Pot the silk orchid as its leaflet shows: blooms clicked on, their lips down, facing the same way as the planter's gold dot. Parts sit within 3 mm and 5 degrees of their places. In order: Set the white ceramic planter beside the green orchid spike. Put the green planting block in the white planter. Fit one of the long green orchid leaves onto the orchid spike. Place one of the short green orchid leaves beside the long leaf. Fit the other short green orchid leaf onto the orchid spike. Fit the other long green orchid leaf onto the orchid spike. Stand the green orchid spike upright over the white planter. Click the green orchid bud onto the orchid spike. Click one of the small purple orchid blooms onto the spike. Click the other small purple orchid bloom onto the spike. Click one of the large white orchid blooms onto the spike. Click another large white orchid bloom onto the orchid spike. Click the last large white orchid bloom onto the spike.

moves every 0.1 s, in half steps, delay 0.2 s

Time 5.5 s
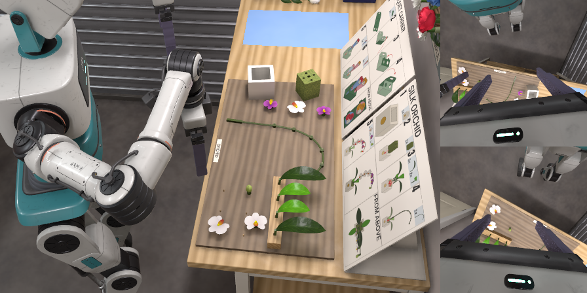C548 R471732449500600500480500598128e447677379 L454702519500600500479500598128e413648581

hold
B505500501
B516500504
B532500508
B545500512
B554501514
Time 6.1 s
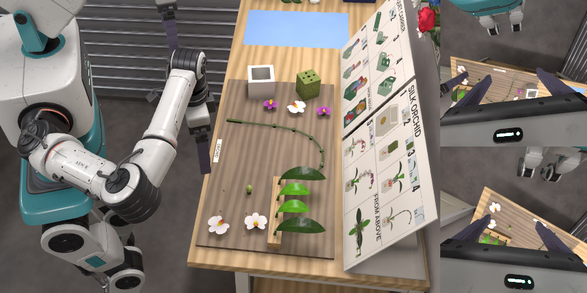C548 R475732451500600500479500598128e450677380 L457702520501600500478500598128e416648582

B556501514
B552501513
B543500511
B531500508
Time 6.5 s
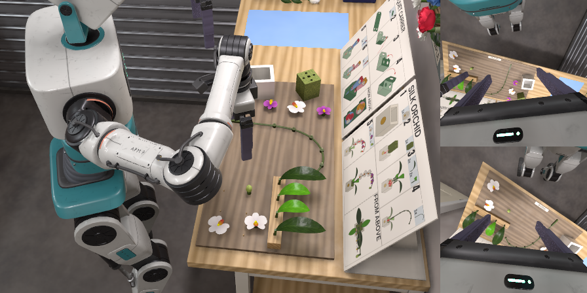C548 R500732461500600500475500597128e476677388 L479702530500600500474500597128e433648589

B515500504
B502500495
B496500482
B495500466
